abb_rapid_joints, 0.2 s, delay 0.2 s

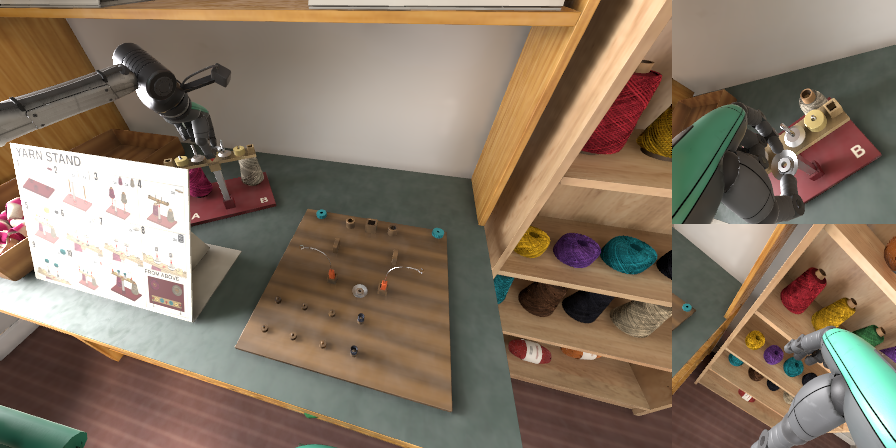R joints 50 91 6 118 97 -102 29, 352 -371 436, 0 1 -100, 100 0 0, 96, tips 15 -12 123, 21 106 124, 4 106 125, -13 107 122, -28 104 102. L joints 99 66 -90 87 65 -66 55, 605 413 207, 4 -7 -100, -88 -47 0, 14, tips 18 -26 107, 17 -66 108, 6 -44 65, -10 -42 58, -22 -41 52. Torso joints 271. Base. Head 12 39. Camera 126 18 509, 70 17 -70, 21 -98 -2
T_ROB_R: MoveAbsJ [50.4,90.7,5.9,117.6,97.3,-101.7,28.7], vmax, fine, tool0;
T_ROB_R: g_MoveTo 96.0;
T_ROB_R: Set_thumb [14.9,-12.1,123.0];
T_ROB_R: Set_index [21.1,105.7,124.2];
T_ROB_R: Set_middle [4.0,106.4,125.3];
T_ROB_R: Set_ring [-12.5,106.7,121.6];
T_ROB_R: Set_little [-28.1,104.4,102.2];
T_ROB_L: MoveAbsJ [98.9,66.5,-89.7,86.7,64.8,-66.4,54.5], vmax, fine, tool0;
T_ROB_L: g_MoveTo 14.4;
T_ROB_L: Set_thumb [17.5,-25.8,106.8];
T_ROB_L: Set_index [17.3,-66.1,107.9];
T_ROB_L: Set_middle [6.4,-44.3,64.5];
T_ROB_L: Set_ring [-9.7,-42.0,57.6];
T_ROB_L: Set_little [-21.7,-41.2,52.4];
Set_torso [270.9];
Set_base [0.0,0.0,0.0];
Set_head [12.3,38.7];

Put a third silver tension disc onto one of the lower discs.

T_ROB_R: MoveAbsJ [50.0,90.6,6.3,117.6,97.2,-101.9,28.7], vmax, fine, tool0;
T_ROB_R: Set_thumb [14.9,-12.0,123.1];
T_ROB_R: Set_index [21.1,105.6,124.2];
T_ROB_R: Set_ring [-12.6,106.7,121.6];
T_ROB_L: MoveAbsJ [100.2,65.4,-89.6,75.2,67.8,-64.5,47.0], vmax, fine, tool0;
T_ROB_L: g_MoveTo 0.0;
T_ROB_L: Set_thumb [17.0,-28.7,105.2];
T_ROB_L: Set_index [17.7,-60.7,105.8];
T_ROB_L: Set_middle [6.4,-44.4,64.5];
T_ROB_L: Set_ring [-9.9,-41.5,57.8];
T_ROB_L: Set_little [-21.1,-40.4,53.1];
Set_base [0.0,-0.1,0.0];
Set_head [12.4,38.7];
